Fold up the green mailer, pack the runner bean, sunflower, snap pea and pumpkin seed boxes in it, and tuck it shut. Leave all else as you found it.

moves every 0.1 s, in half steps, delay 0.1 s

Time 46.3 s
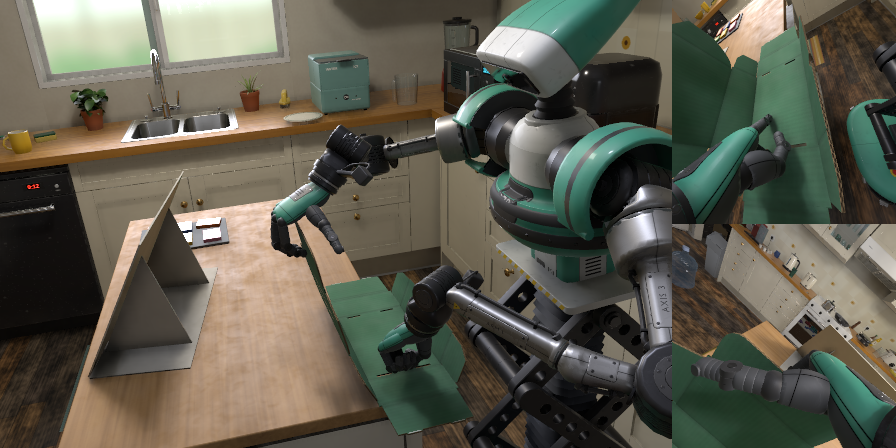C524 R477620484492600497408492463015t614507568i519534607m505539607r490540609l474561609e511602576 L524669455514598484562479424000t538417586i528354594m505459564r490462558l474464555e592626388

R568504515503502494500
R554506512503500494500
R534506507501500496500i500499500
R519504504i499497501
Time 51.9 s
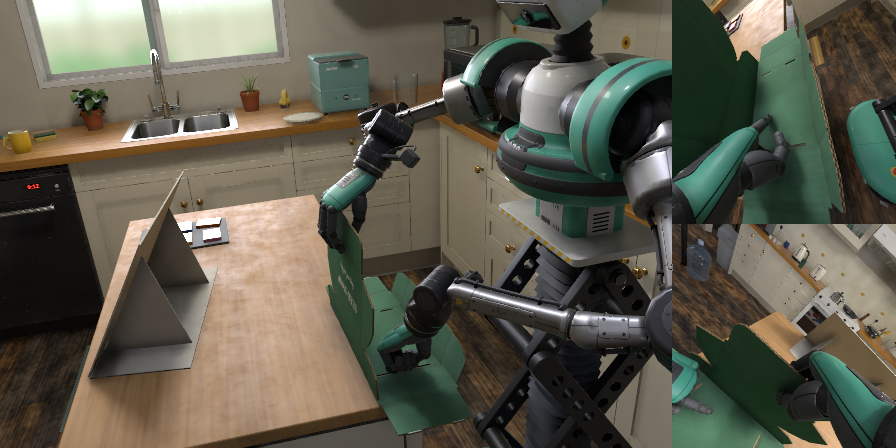C524 R496619491499600500408499461000t516547622i521561624m504558625r488556621l472559610e520587585 L524669455513598484562479424000t538417586i529354593m505459564r490462558l474464555e596609393

hold
hold
R497508500
hold
R497510500 Le496518516
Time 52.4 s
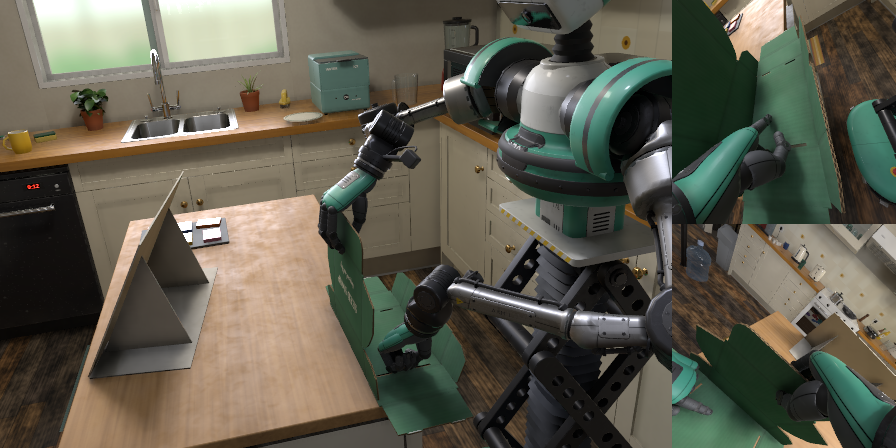C524 R496619491499600500408499461000t516547622i521561624m504558625r488556621l472559610e520587585 L524669455513598484562479424000t538417586i528354593m505459564r490462558l474464555e596609393

Le507538531
R500508500 Le513552545
Le516554553
Le516554559
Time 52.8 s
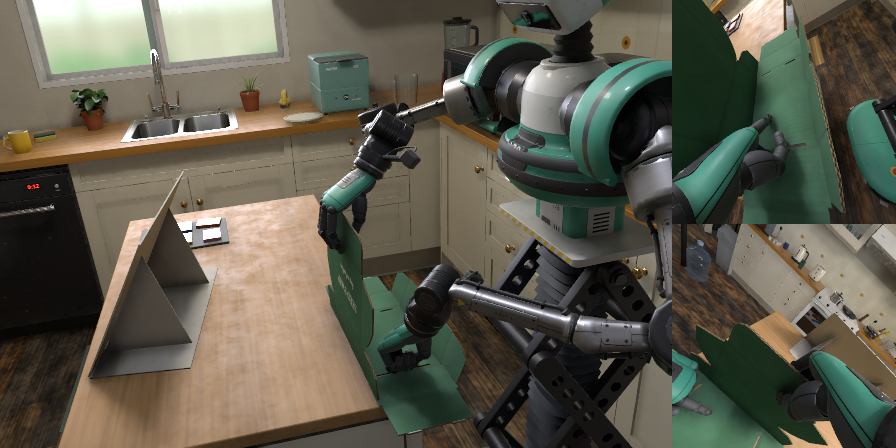C524 R496619491499600500408499461000t516547622i521561624m504558625r488556621l472559610e520587585 L523669455513598484562479424000t538417586i528354594m505459564r490462558l474464555e601617400

Le516552565
Le512548566
L503512497e503532547
Rt501518491m501489496 Le495514523
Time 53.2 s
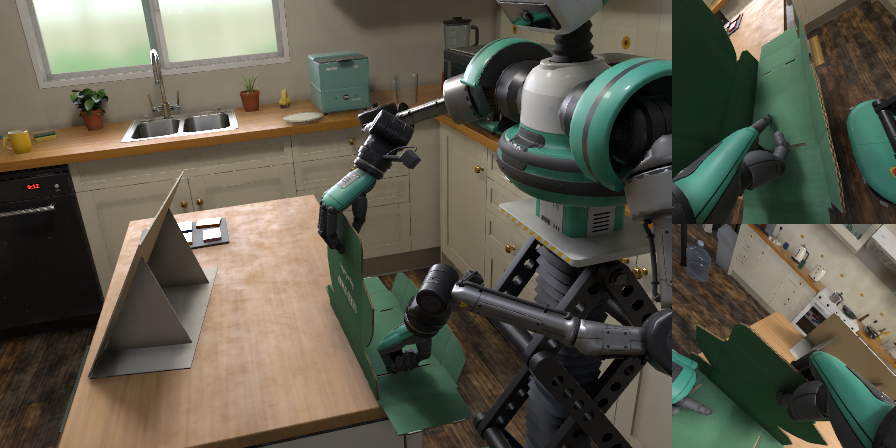C524 R496619491499600499408499461000t516547622i521561624m504558625r488556621l472559610e520587584 L523669455513598484562479424000t538417586i528353593m505459564r490462558l474464555e606626411

hold
L500510497493500493500
hold
L500506500
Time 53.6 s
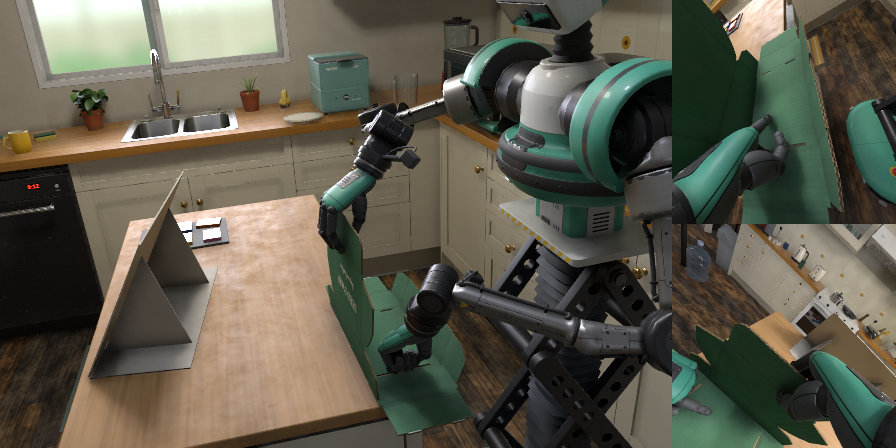C524 R496619491499600500408499461000t516547622i521561624m504558625r488556621l472559610e520587584 L523669455514598484562479424000t538417586i528353593m505459564r490462558l474464555e606626412

L497488503
L497470500
L508466474500504500500
L522476444509506508500
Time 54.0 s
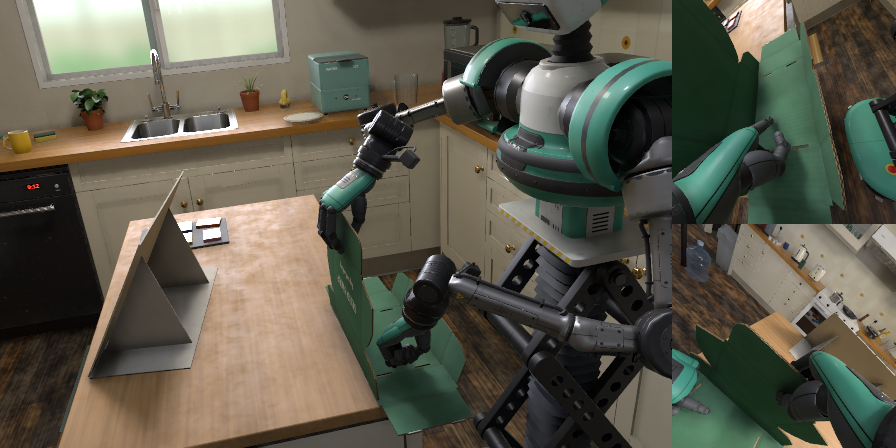C524 R496619491499600499408499461000t516547622i521561624m504558625r488556621l472559610e520587584 L524664453514597482561477424000t538417586i527358599m505459564r490462558l474464555e605625410

R503508500501500499500 L537500417516508512500
L545516402519508512500e592456460
R501506501 L551522399519508515500e594456473
L558522406517508514500e589458487
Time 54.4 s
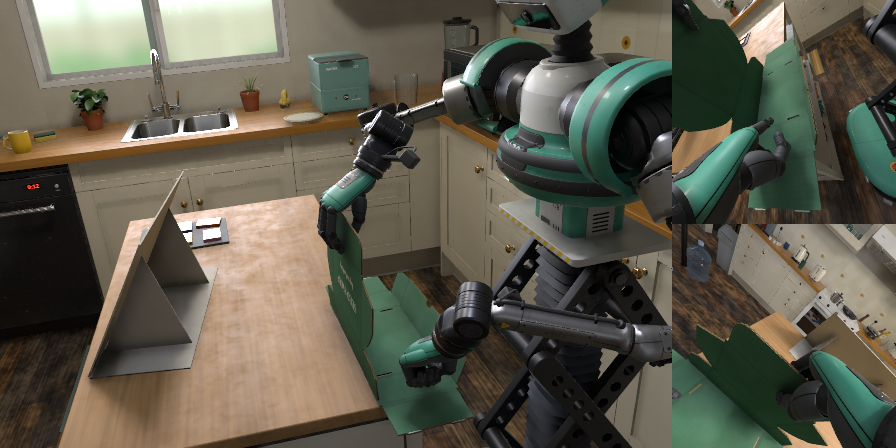C524 R496619491499600500408499461000t516547622i521561624m504558625r488556621l472559610e520587585 L532666434504600495558494419000t538417586i527358599m505459564r490462558l474464555e624616402

R500508500 L574520427513504509500
L591516456510500507500
L600516498509498505500
L592518534509496505500
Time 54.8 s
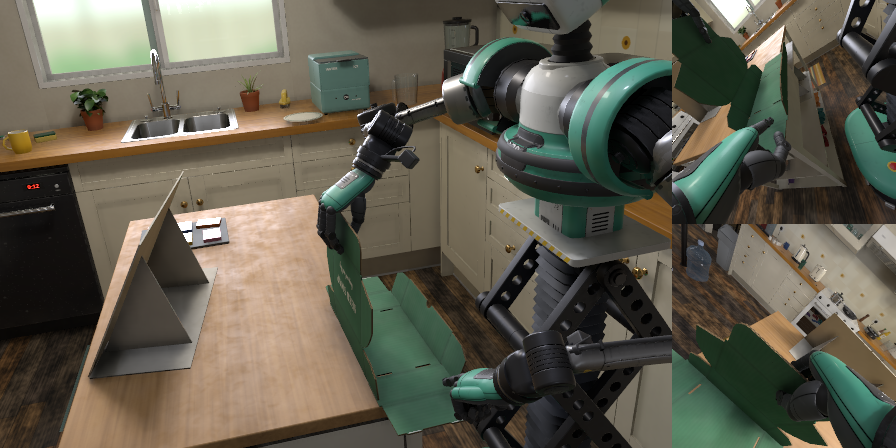C524 R496619491499600500408499461000t516547622i521561624m504558625r488556621l472559610e520587585 L550670425497600504557505418000t538417586i527358599m505459564r490462558l474464555e644608406

Rm500489494 L553524563507496504500
L509524572504498504500
L473506538501500501500
L452484499497502497500
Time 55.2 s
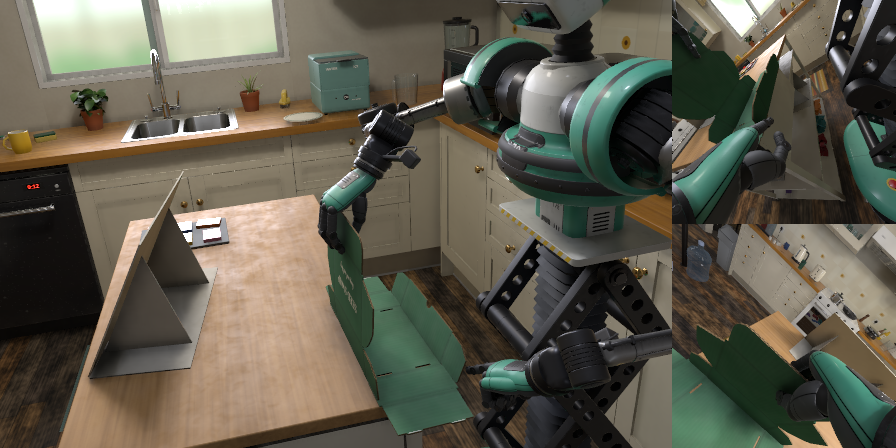C524 R496619491499600500408499461000t516547622i521561624m503558625r488556621l472559610e520587584 L555673437494599508559510420000t538417586i527358599m505459564r490462558l474464555e650609412

L442474486494508495500
L440472493493512493500
L439474506491516495500e423522466
L440478517493520496500
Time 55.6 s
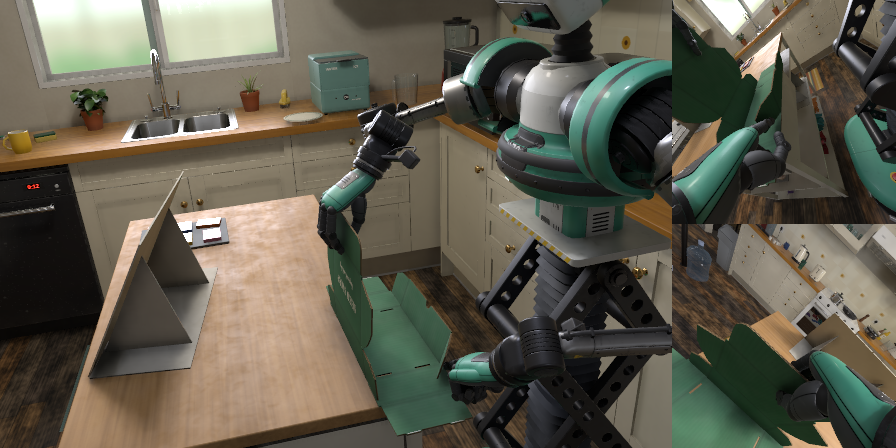C524 R496619490499600500408499461000t516547622i521561624m503558625r488556621l472559610e520587584 L543668435498600502551503414000t538417586i528359601m505459564r490462558l474464555e635613404

L444484530497524497500
L450490538499528499500
L460496548500532500500
L471502555500532500500
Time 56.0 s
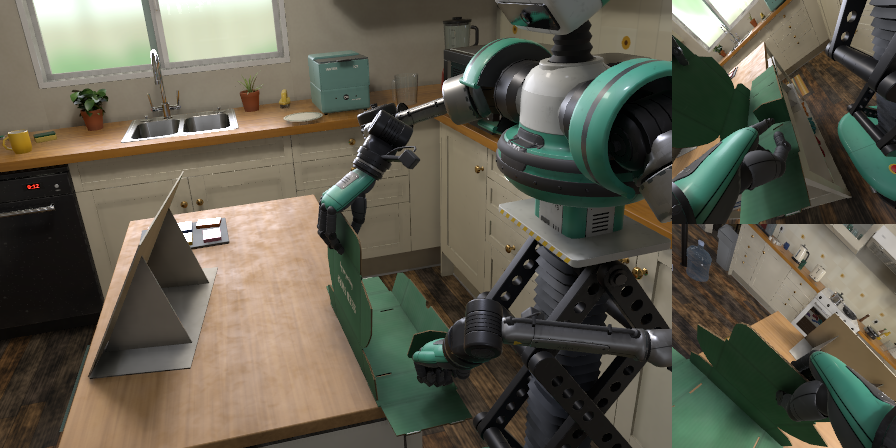C524 R496619490499600500408499461000t516547622i521561624m503558625r488556621l472559610e520587584 L532666443500600500532500405000t538417586i527359601m505459564r490462558l474464555e618618401

L486508553500530500500
L498512542501526501500
L502508524501516501500
Rt501517492m501489495r499499500
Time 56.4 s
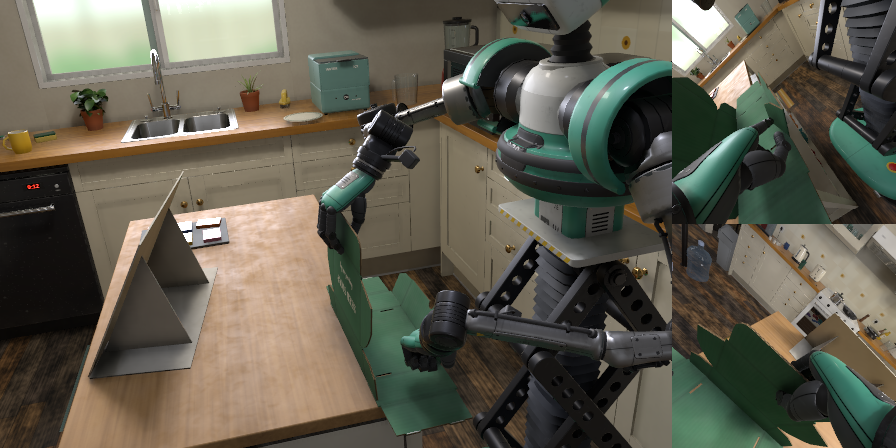C524 R496619490499600500408499461000t516547622i521561624m503558625r488556621l472559610e520587584 L531668452500600501515501401000t538417586i526358600m505459564r490462558l474464555e610621404

R501508501
hold
hold
hold
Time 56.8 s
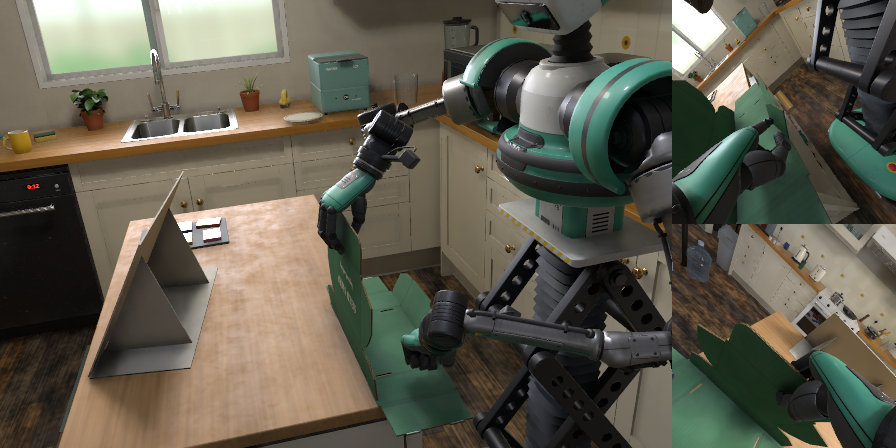C524 R496619490499600500408499461000t516547622i521561624m503558625r487556621l472559610e520587585 L531668452500600501515501401000t538417586i526358600m505459564r490462558l474464555e610621404

L497500492
Rr501498499 L489500465500496500500
L481500433499494501500
L477498410497496500500
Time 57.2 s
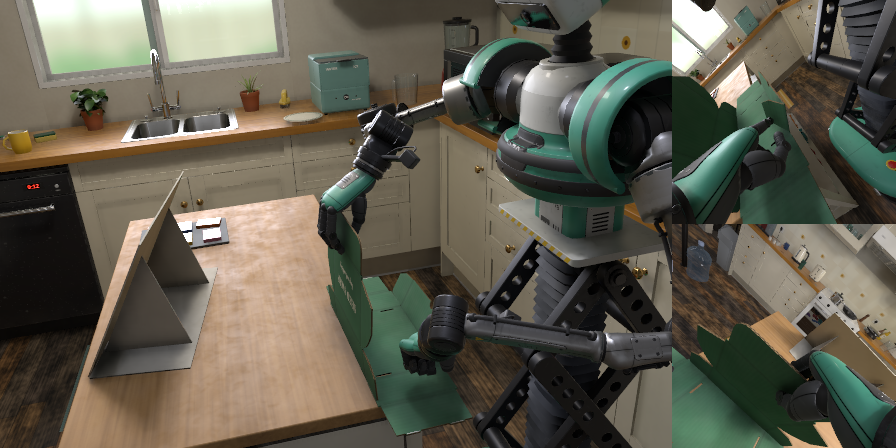C524 R496619490499600499408499461000t516547622i521561624m503558625r488556621l472559610e520587584 L529668444500600500517500401000t538417586i527358599m505459564r490462558l474464555e610619402

L476496400496498499500
L469494399494500497500
L456496404493502499500
L438494414494504500500
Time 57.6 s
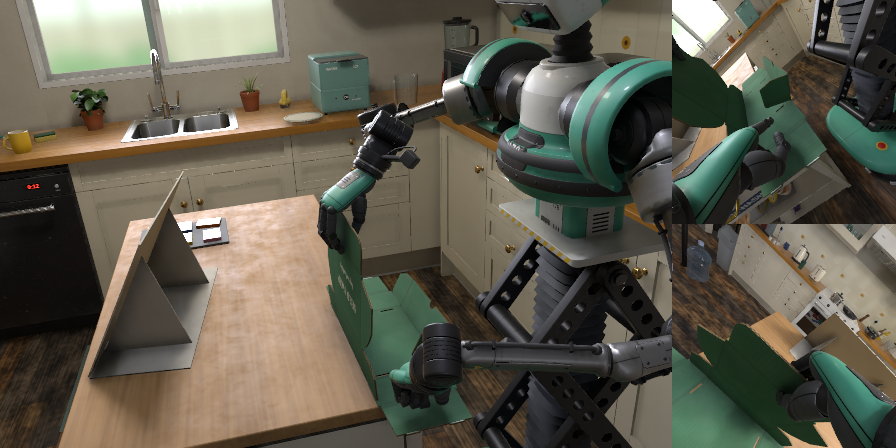C524 R496619490499600500408499461000t516547622i521561624m503558625r488556621l472559610e520587585 L522667423500600497517497402000t538417586i527358599m505459564r490462558l474464555e604615398

L421494432494508500500
L407496459493514499500
L402498490493516499500
L418498535494516500500
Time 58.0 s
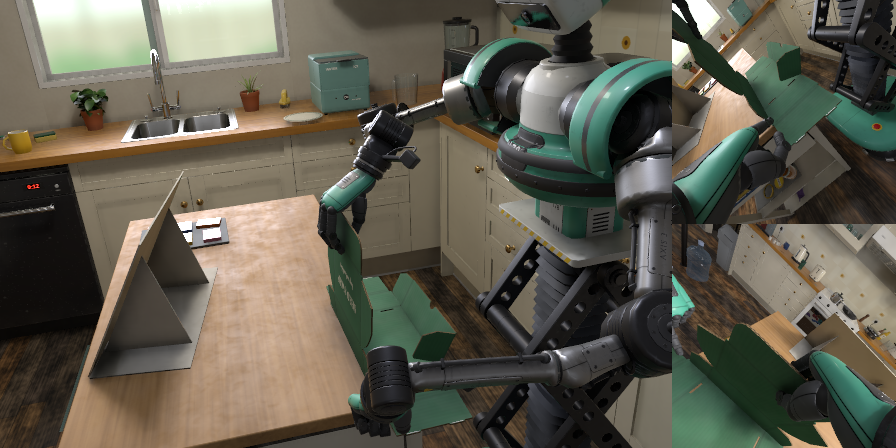C524 R496619490499600500408499461000t516547622i521560624m503558625r488556621l472559610e520587585 L503667413501600493509493401000t538417586i527358599m505459564r490462558l474464555e582613401

L448500561497514500500
L500500550
L543500527499500501500
L560498521499494501500
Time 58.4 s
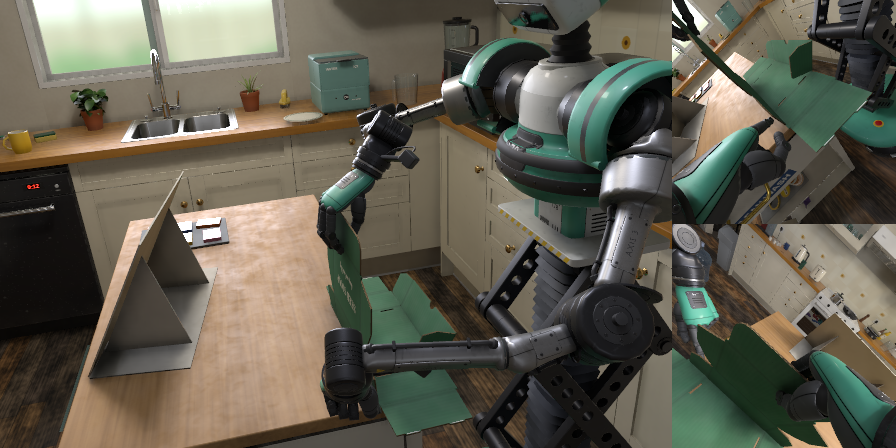C524 R496619490499600499408499461000t516547622i521560624m503558625r488556621l472559610e520587584 L501667422500600491503491400000t538417586i526358599m505459564r490462558l474464555e579614404

R501506501 L557498527500490500500
L551500537503488500500
L541502547503484500500
R500508503 L531504554506478500500e547520511
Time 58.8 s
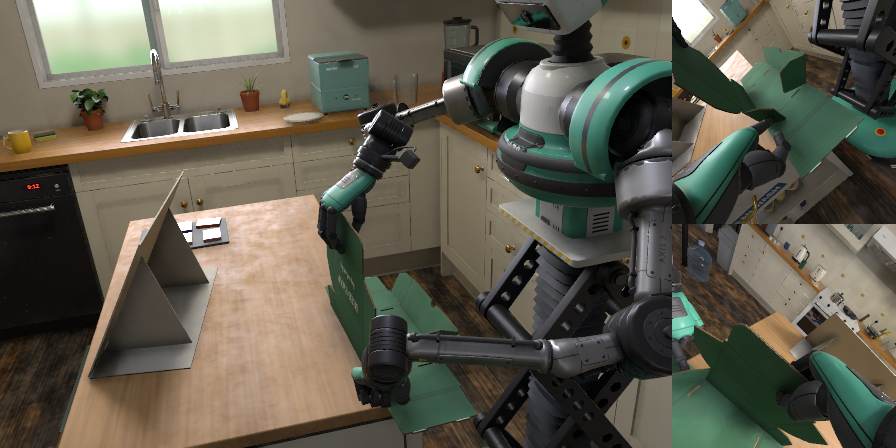C524 R496619490499600500408499461000t516547622i521560624m503558625r488556621l472559610e520587585 L511666428500600492511492401000t538417586i525359600m505459564r490462558l474464555e590616402

L520506557508474500500
L507510556511470502500
L497514552514468505500
L484514543516468507500
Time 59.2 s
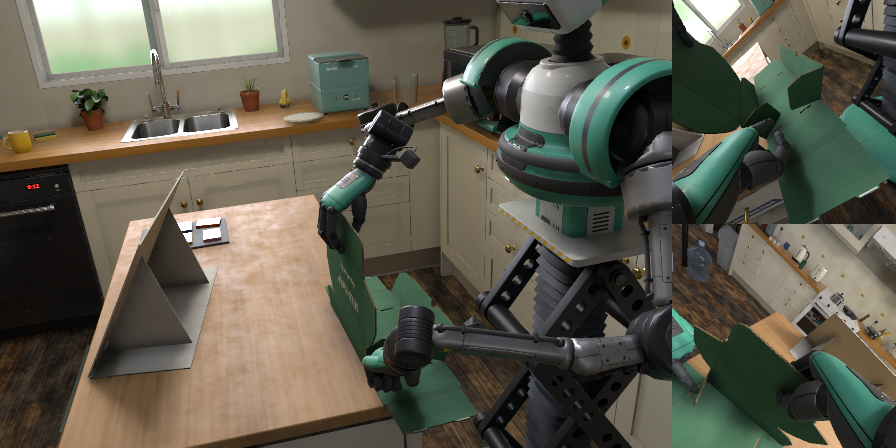C524 R496619490499600500408499461000t516547622i521560624m503558625r488556621l472559610e520587585 L514668442500600501534501406000t538417586i527359600m505459564r490462558l474464555e601622406

L478512532514472505500
L485508516507484504500
L500502500501494501500
L526498481501498501500
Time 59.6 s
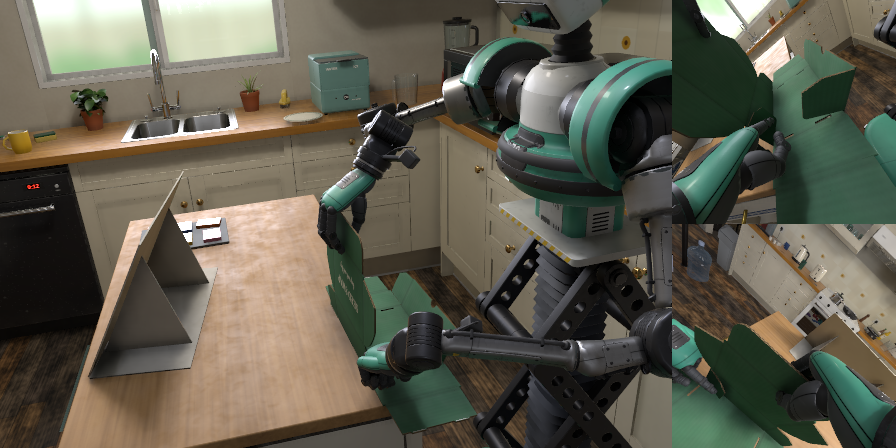C524 R496619491499600500408499461000t516547622i521560624m504558625r488556621l472559610e520587585 L512670446496600507546508411000t538417586i527358600m505459564r490462558l474464555e603624409

L548498466506494503500
L555496461512486508500
L553496464517480511500
Rt500517491m501488494 L547496470520478514500
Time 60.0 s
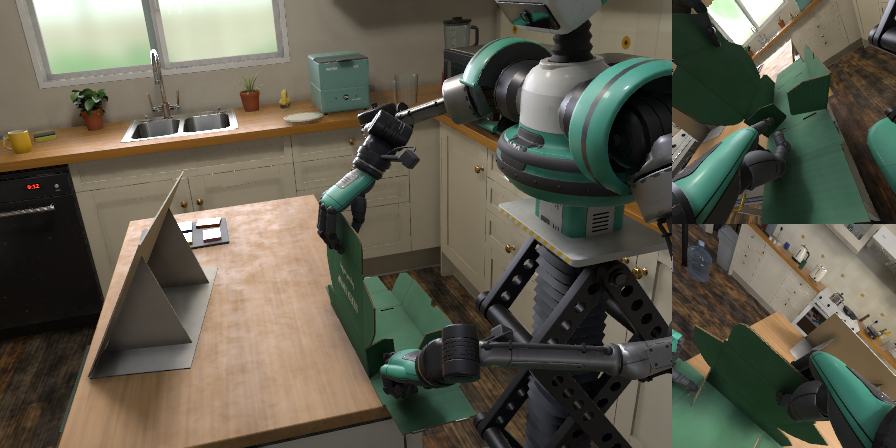C524 R496619491499600500408499461000t516547622i521560624m504558625r488556621l472559610e520587585 L522669439490598514553517417000t538417586i527358599m505459564r490462558l474464555e619621406

L539496479522478515500
L531494493522478515500
L526492505522478515500
L519490521523478516500
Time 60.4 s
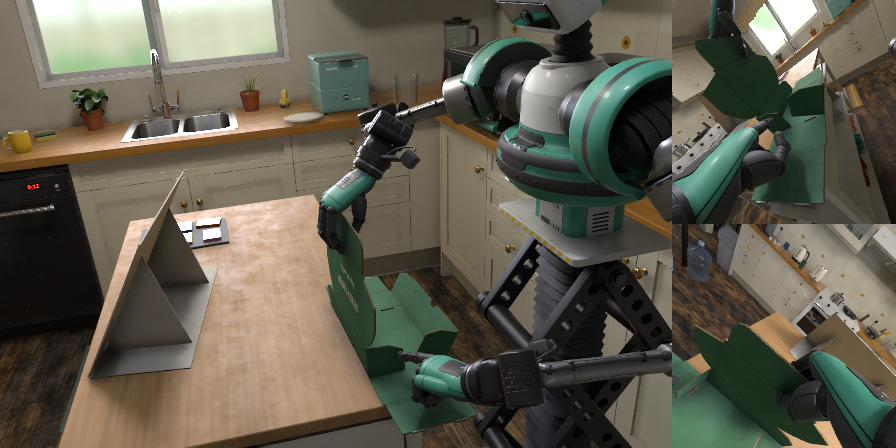C524 R496619491499600500408499461000t516546622i521560624m503557624r488556621l472559610e520587585 L529667437476593527563537431000t538417586i527358599m505459564r490462558l474464555e635621413

R501506501 L514488529523478516500
L512488531520480514500
L508490527517484511500
R500508500 L505494518512490508500
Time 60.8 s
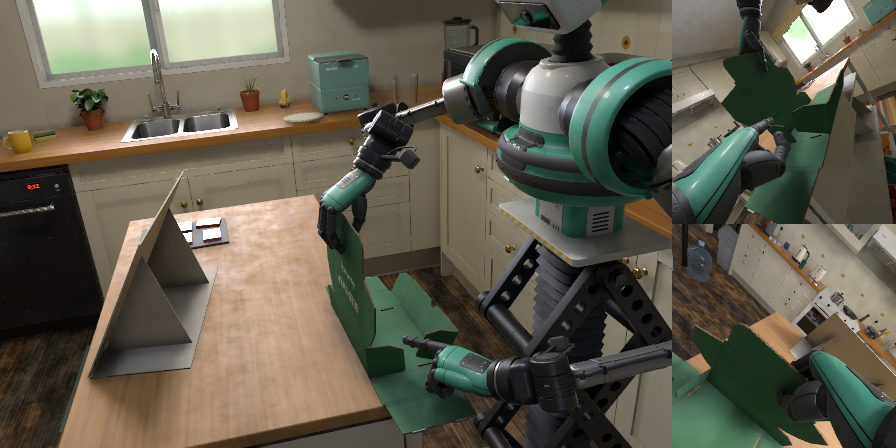C524 R496619491499600500408499461000t516546622i521560624m503557624r488556621l472559610e520587585 L531664444462585537567553448000t538417586i527358599m505459564r490462558l474464555e644622426

L503498511507494504500
L500498506503498503500
L500500503501500501500
hold
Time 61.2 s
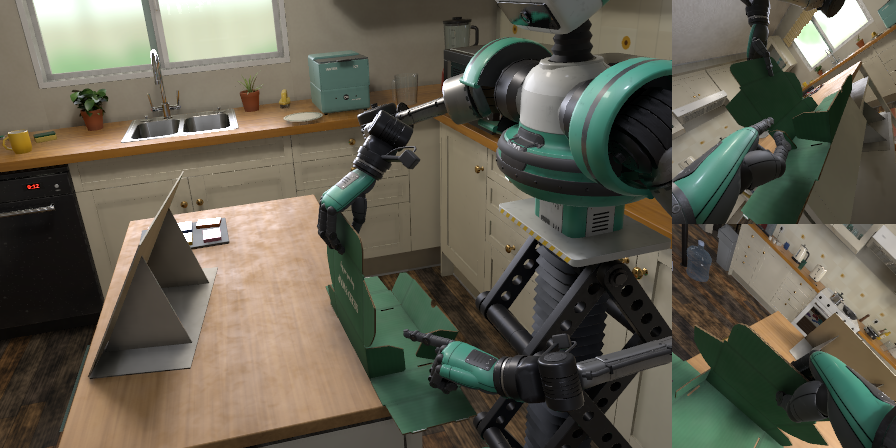C524 R496619490499600500408499461000t516546622i521560624m503557624r488556621l472559610e520587584 L531664445459583538567556451000t538417586i527358599m505459564r490462558l474464555e645622429

hold
R501508501 Lt500501500
Lt502500501i500501501m500500501
Lt506497500i498520512m500499511r500500505
Lt518493501i497544514m500489528r499496520l500499507
Lt525491495i497554504m499471538r498481537l498491522
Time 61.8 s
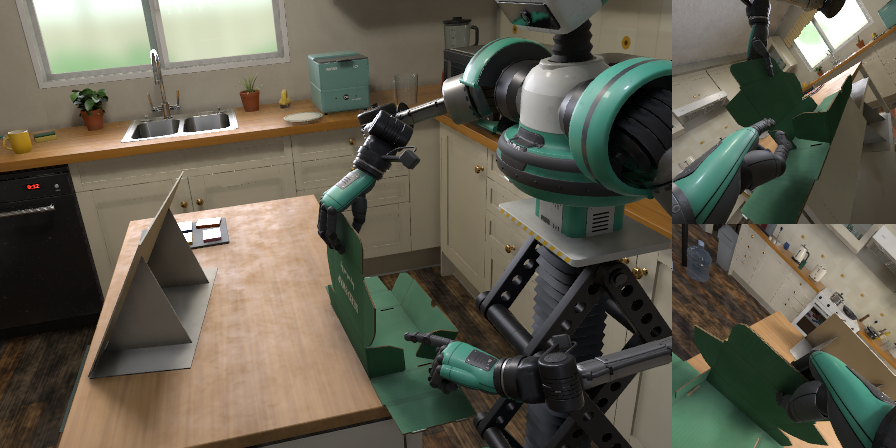C524 R496619490499600500408499461000t516546622i521560624m503557624r488556621l472559610e520587585 L531664445459583538567556452000t545414587i525379612m506459575r490462565l474464556e645622429

Lt519490492i498541494m499463535r497463540l496479531
Lm498469518r498464528l497471526
Li500506496m501481508r499478510l495478514
Lm500490503r499490503l496489505
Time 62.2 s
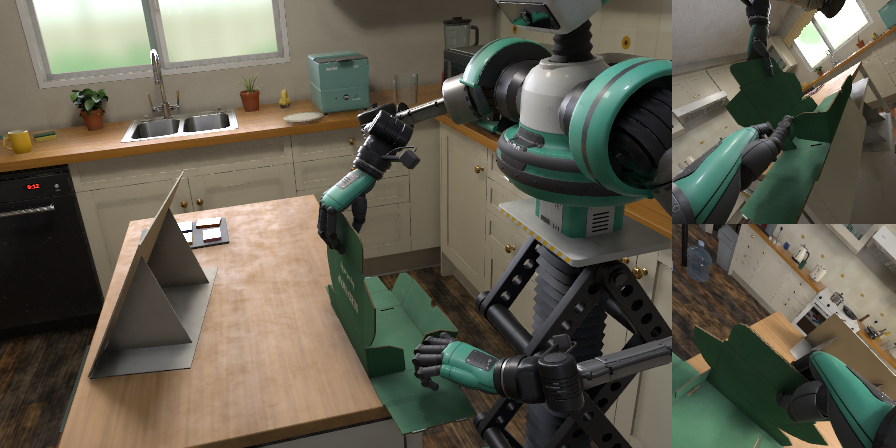C524 R496619490499600500408499461000t516546622i521560624m503557624r488556621l472559610e520587585 L531664445459583538567556452000t564405580i523419606m504421609r487426605l470438588e645622429

Lt502501500i500502500m500498503r500498501l497495503
Lt503508505i500505503m499506503r501506503l497505502
Lt509507499i501506503r501503503l499508496
Lt512506493i501510496m500511496r501496503l500508496
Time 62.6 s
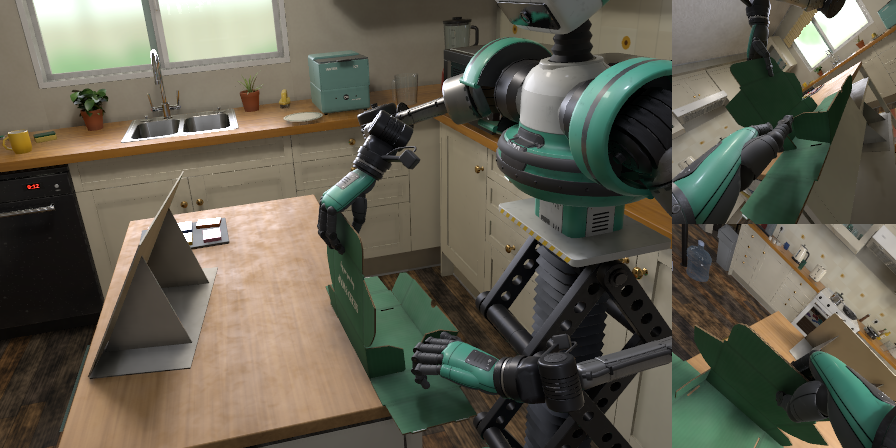C524 R496619490499600500408499461000t516546622i521560624m503557624r488556621l472559610e520587585 L531664445459583538567556452000t567409582i523423608m504422613r488428608l467439590e645622429

Lt517507490i500510496m501511495r500488503l501507496
Lt517509491i499510496m501511495r499488502l502507495
Rt500517493 Lt517511492i499509495m501510494r498488501l502506495
Lt516512492i499509495m500509494r498487501l502506495
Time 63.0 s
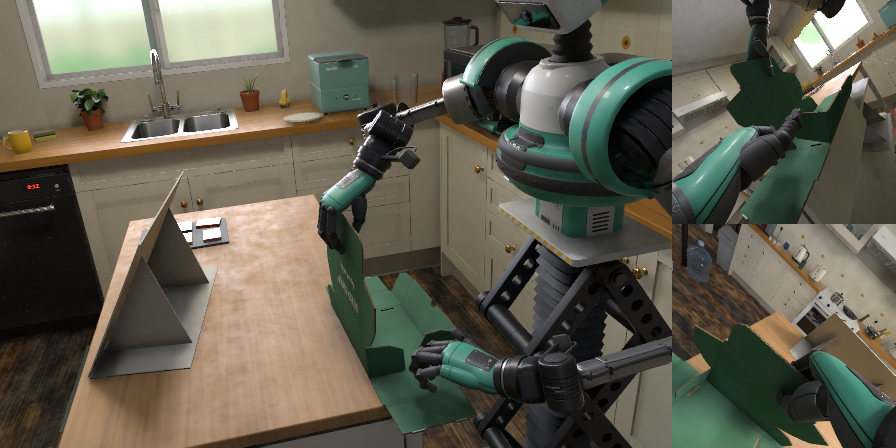C524 R496619490499600500408499461000t516546622i521560624m503557624r488556621l472559610e520587585 L531664445459583538567556452000t587418571i523436602m505435607r487414611l470448583e645622429

Lt515513492i499508494m500509493r499487500l502505494
Lt513513493i499508494m500508493r499487499l502505494
Lt511514494i499507493m500508493r499487498l502504494
Lt509514494i499507493m500507492r499489498l502504494
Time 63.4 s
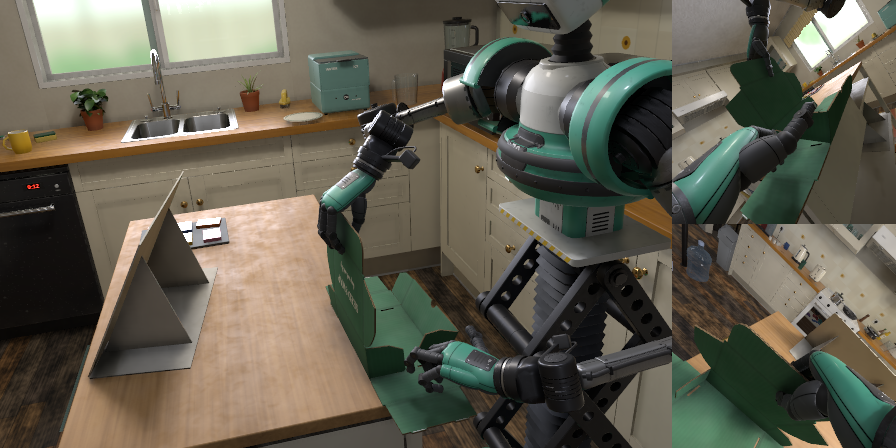C524 R496619490499600500408499461000t516546623i521560624m503557624r488556621l472559610e520587585 L531664445459583538567556452000t603433562i522446594m505446598r485398610l472454576e645622429

Lt508513495i499506493m500506492r500492499l501503494
Lt506509496i499505493m500506492r501497501l501503494
Lt502504497i499505493m500505492r502504505l501502494
Lt502506496i500504492m500504492r500500503l501502494
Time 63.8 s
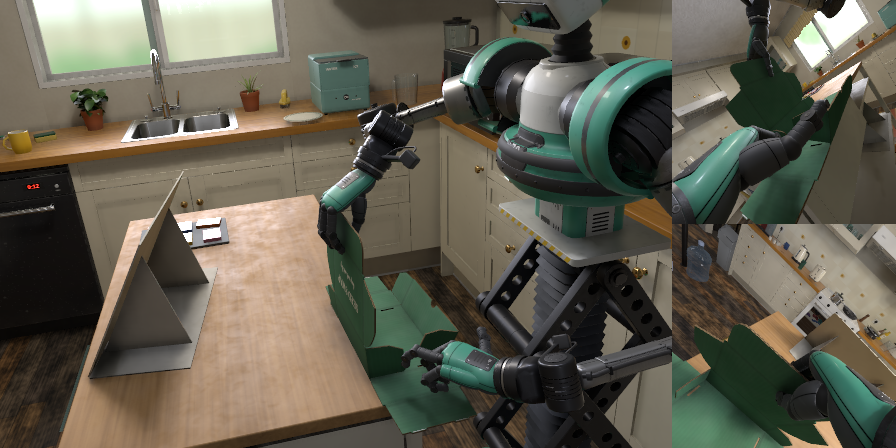C524 R496619490499600500408499461000t516546623i521560624m503557624r488556621l472559610e520587585 L531664445459583538567556452000t611446556i521453585m505454588r486391611l473458569e645622429

Lt507515492i500504492m500504492r499493499l501501494
Lt510521489i500503492m500503492r498489497l501501494
Lt509521488i500503492m500503492r499490497l501501495
Lt505515491i500502493m500502492r499493498l501502496
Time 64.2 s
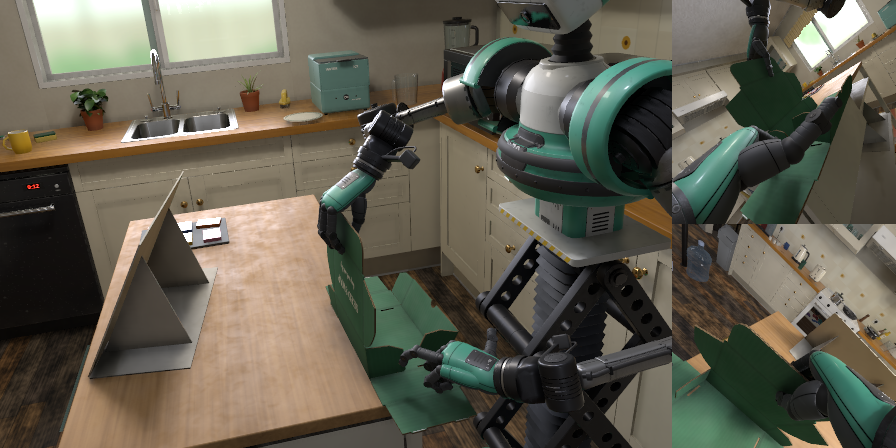C524 R496619490499600500408499461000t516546623i521560624m503557624r488556621l472559610e520587585 L531664445459583538567556452000t620465546i521457575m505458577r485382610l475459561e645622429

Li500501493m500502492r500495499l501502496
Rt500518491r500499499 Lt501504499i500501493m500501492r500495499l501502496
Lt500502502i500500493m501501492r500496499l501502496
Lt500502503r499496499
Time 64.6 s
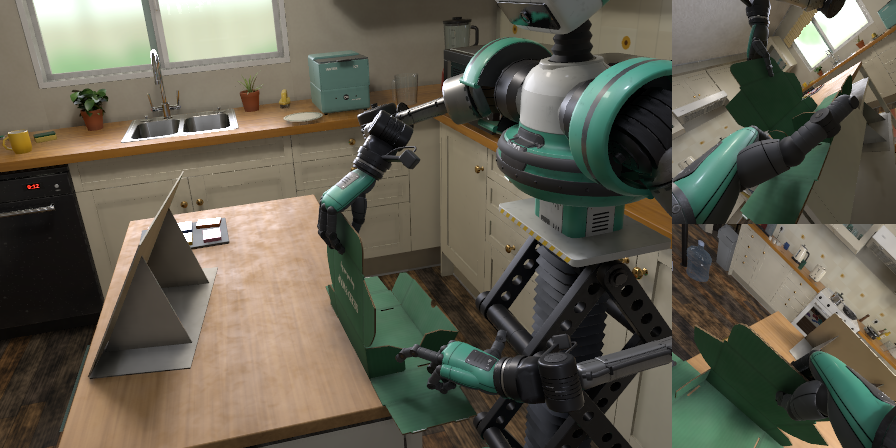C524 R496619490499600500408499461000t516547622i521560624m503557624r488556621l472559610e520587585 L531664445459583538567556452000t622473542i521458566m505459567r484376609l476462556e645622429

Lr499496499l500501498
Lr499496499l500501499
Lt500499499m500500499r500498500
L496514504t500500499r500498500
L489534509500498500500r500498499
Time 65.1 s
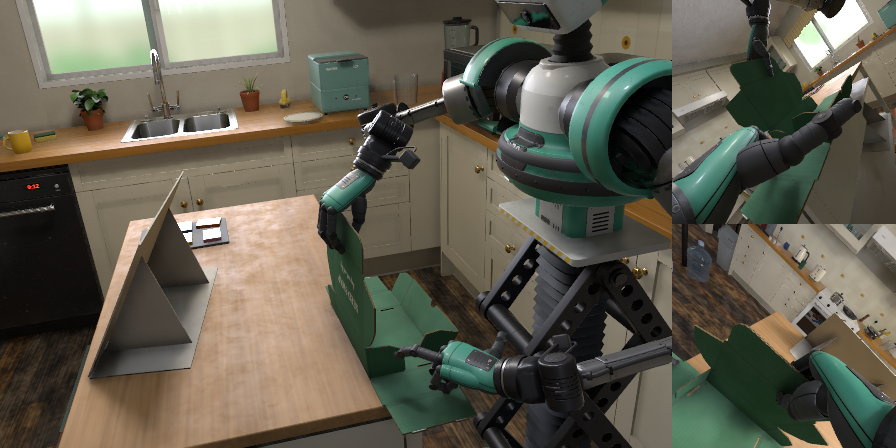C524 R496619490499600500408499461000t516547622i521560624m503557624r488556620l472559610e520587585 L531664445459583538567556452000t622474544i521458564m506460564r483371608l476463554e645623429

L481540515r500497499
L472532518500498500500r500497499
L467518521r500498499
Ri500493498r499500500 L465506522r500497498
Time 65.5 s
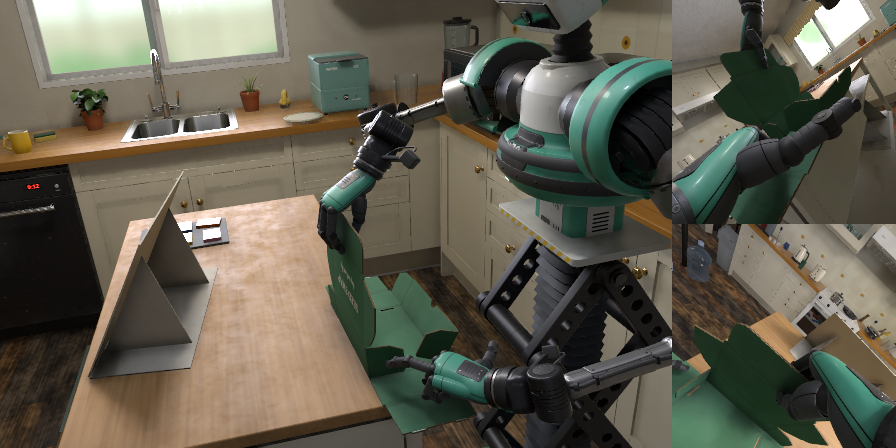C524 R496619490499600500408499461000t516547622i521560624m503557624r488556620l472559610e520587585 L527672449458582538568556453000t622474543i521458564m506460564r483368606l476463554e639627431

L465502522r500497498
L465500522r500498499
L472504521r500498499
L483508515
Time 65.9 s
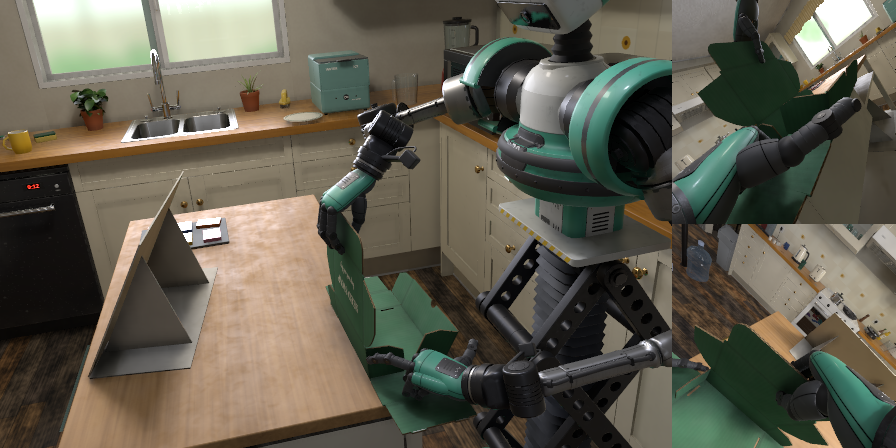C524 R496619490499600500408499461000t516547622i521560624m503557624r487557621l472559610e520587585 L519672454458583538568556453000t622474543i521458564m506460564r483365605l476463554e634629432

L492512512r501498499
L499516507
L503520506r503499499
L506524505m499500501r504499500
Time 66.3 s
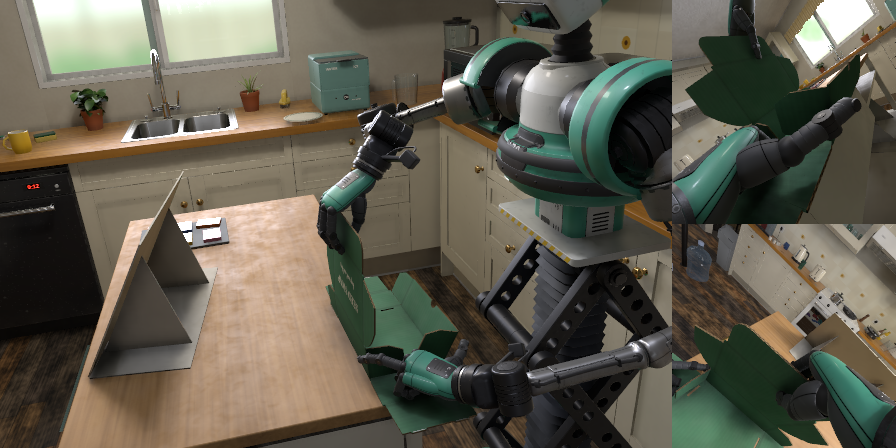C524 R496619490499600500408499461000t516547622i521560624m503557624r487557621l472559610e520587585 L518674455458582538568557453001t622474543i521458564m506459563r482362603l476463554e632630433

L506526505r505499500
Lm499501502r505501501
Li499500500r505500501
Li499501500m500501502r505500500
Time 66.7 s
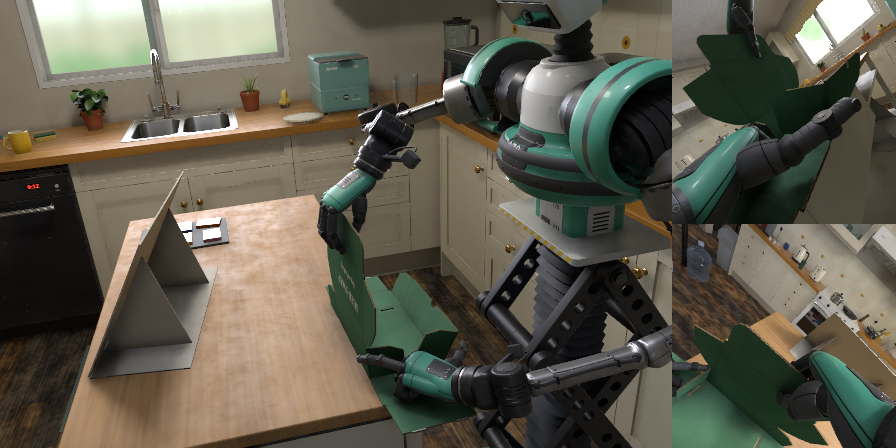C524 R496619491499600499408499461000t516547622i521560624m503557624r487557621l472559610e520587585 L518675456457582537568556453002t622474543i521458563m505457561r483361602l476463554e632630433

Lt500499501m501501502r505500501
Lt498493503r505499499
Lt496485507i500501500r504498498
Lt497488506m501501502r504497497
Lt497488505r503496496
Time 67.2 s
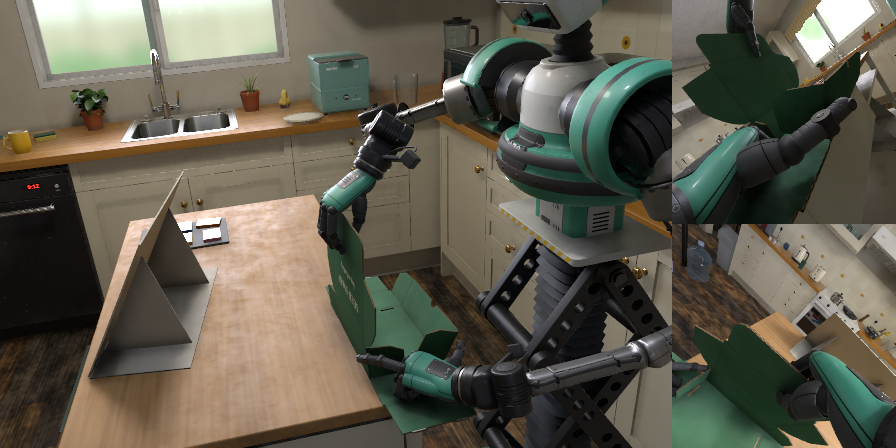C524 R496619491499600499408499461000t516547622i521560624m503557624r487557621l472559610e520587585 L518675456458583537568556453000t620465548i520458563m505455560r483359601l476463554e632630433

Lt496488504
Lt496488504r503496496
Lt495488504i500501501r503496495
Lt495488504r502496495
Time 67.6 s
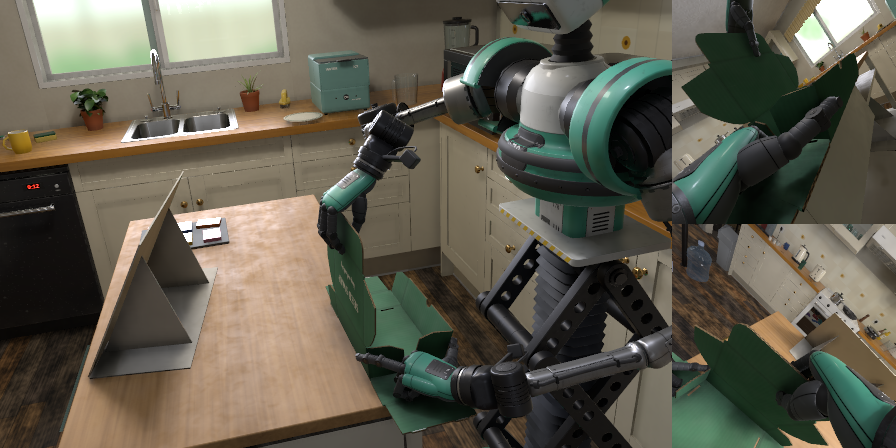C524 R496619491499600499408499461000t516547622i521560624m503557624r487557621l472559610e520587585 L518675456458583537568556453000t617456551i520457563m506455560r483356598l476463554e632630433

Lt495488504m499502502
Lt494488504m499502501
hold
hold
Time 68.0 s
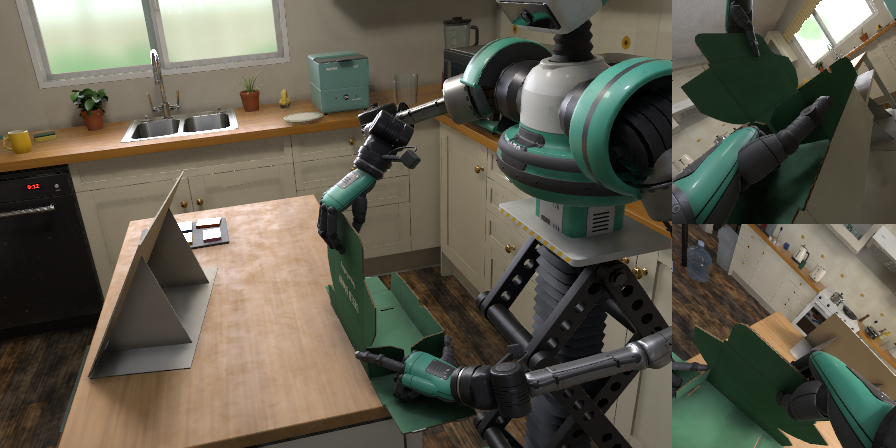C524 R496619491499600499408499461000t516547622i521560624m503557624r487557621l472559610e520587585 L518675456459583538568556452000t613444555i520457563m505455560r482353595l476463554e632630433

hold
R489506498t500511495i499495498m501493497
R477502492501502499500t500502500i500499500m500499500
R467502491t500499500i500501500m500501500r500501500l500501500
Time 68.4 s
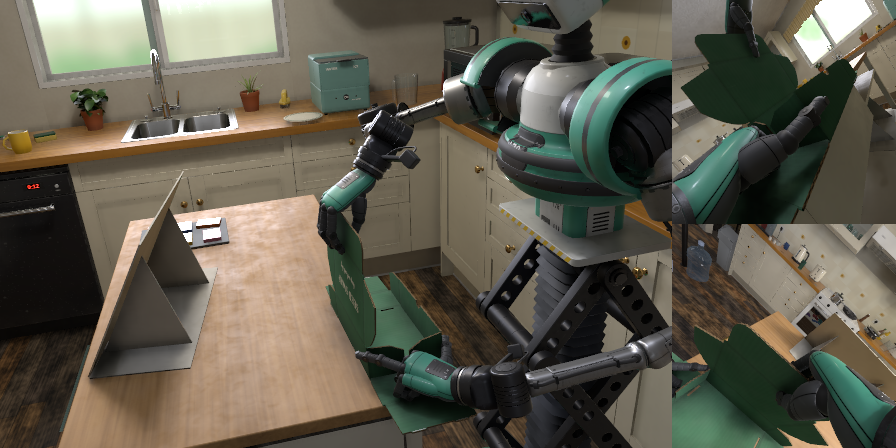C524 R495619490499600500408499461000t516546622i521560624m504558624r487557621l472559610e520587584 L518675456458583538568556452000t612443555i520457563m505455560r482353595l476463554e632630433

R461502488t500499500i501502500m500501500r500502500l500502500
R459500489t500498499i500502500m500502499r500503500l500503500
R461498488t500498499i500503500m500503499r500503500l500504500
R471498492t500488500i500508501m500508500r500508500l500510500 Lt498492496m501501502r504503504
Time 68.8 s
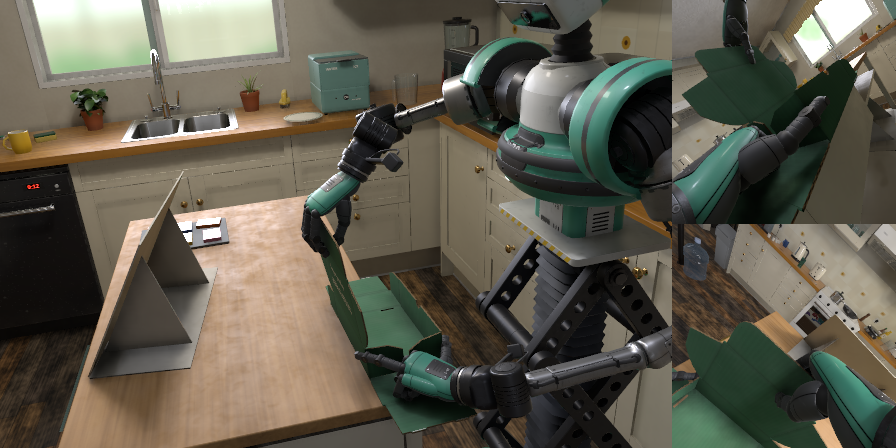C524 R487619488500600500408500462003t516543623i521562624m504559624r486559621l472561610e519587581 L518675456459583538568556452000t612443555i520457562m505455560r480353595l476463554e632630433

R484500499500502500500t500477501i500515501m500513501r500513501l500512500 Lr506503505
R501500523t499472500i500515501m500512501r501514501l501510500 Lt497492496r506504505
R509502549500504500500t499475500i500509501l501508499 Lt497492495r506504505
R502502574t499493500i500502500 Lt497492495r506501501
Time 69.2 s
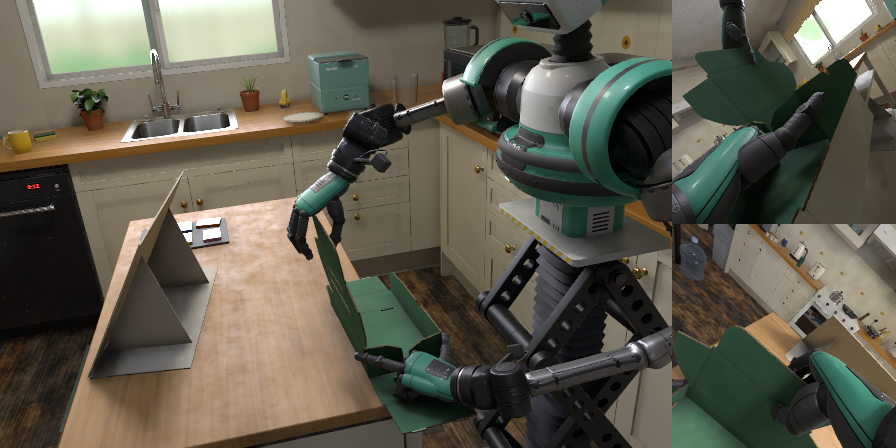C524 R485619491500600500407500463041t515519623i521577625m503572625r487572622l472573610e520586585 L518675456458583538568556453000t612440550i521457563m506454560r480355597l476463554e632630433

R489500588t500503501i500498500e535484582
R479502593t500507501i500496500l500501500e541478585
R473502593e548478581
R470506590500492500500e553478575
